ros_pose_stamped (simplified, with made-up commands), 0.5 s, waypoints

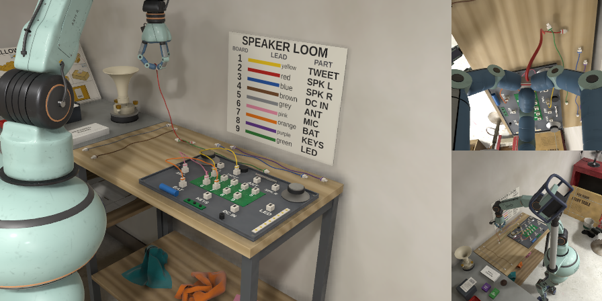R 496 210 287, 0 -1 -100, 74 -68 1, 7, tips 0 -14 132, 10 6 132, -8 5 130. Base. Camera -412 -900 603, 69 61 -39, 67 -74 2
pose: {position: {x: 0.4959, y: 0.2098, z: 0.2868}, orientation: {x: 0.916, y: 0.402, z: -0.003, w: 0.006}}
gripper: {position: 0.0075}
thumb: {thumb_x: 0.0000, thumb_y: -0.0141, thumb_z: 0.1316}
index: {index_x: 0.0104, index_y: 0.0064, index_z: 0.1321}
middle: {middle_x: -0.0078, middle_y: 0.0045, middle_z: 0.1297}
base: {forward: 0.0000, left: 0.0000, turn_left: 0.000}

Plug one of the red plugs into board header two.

pose: {position: {x: 0.5711, y: 0.2343, z: 0.3561}, orientation: {x: 0.866, y: 0.500, z: 0.003, w: 0.001}}
gripper: {position: 0.0000}
thumb: {thumb_x: 0.0000, thumb_y: -0.0066, thumb_z: 0.1270}
index: {index_x: -0.0023, index_y: -0.0018, index_z: 0.1215}
middle: {middle_x: 0.0003, middle_y: 0.0003, middle_z: 0.1238}
base: {forward: 0.0000, left: -0.0002, turn_left: 0.000}
